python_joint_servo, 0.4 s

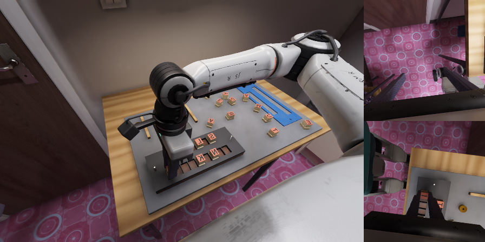R joints 92 36 -90 124 -84 84 -1, 321 -82 64, -7 10 -99, 100 -1 -7, 23. L joints 66 71 -45 123 96 -113 51, 350 330 140, 0 0 -100, 1 -100 0, 128. Torso joints 290. Base. Head -25 47. Camera 142 -34 458, 62 -29 -73, -42 -91 0
right.servo_j([1.599, 0.624, -1.576, 2.172, -1.469, 1.473, -0.015])
right.gripper.move(0.023)
left.servo_j([1.158, 1.245, -0.791, 2.152, 1.679, -1.964, 0.883])
left.gripper.move(0.128)
torso.move(0.290)
base.move(0.000, 0.000, 0.000)
head.move(-0.438, 0.820)

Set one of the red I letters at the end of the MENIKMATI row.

right.servo_j([1.623, 0.536, -1.619, 2.195, -1.544, 1.517, 0.098])
right.gripper.move(0.000)
head.move(-0.436, 0.820)
